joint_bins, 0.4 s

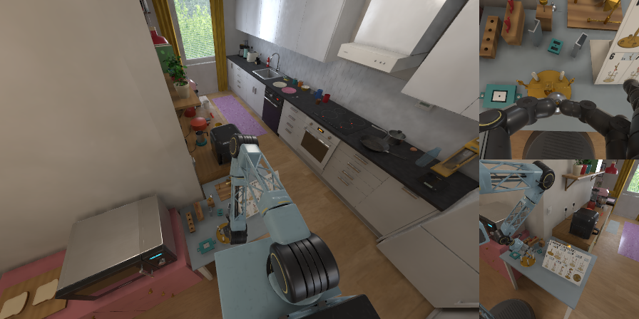R joints -1 86 18 135 13 -74 70, 432 144 228, 53 7 -85, 17 -98 3, 4, tips 0 -17 158, 30 100 174, 0 11 160, -30 100 173. Torso joints 985. Base. Camera 17 183 1336, 66 -17 -73, -25 -97 0

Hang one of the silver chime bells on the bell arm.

112 126 141 123 143 133 122 0 128 128 128 128 128 128 128 128 128 128 128 128 130 128 128 128
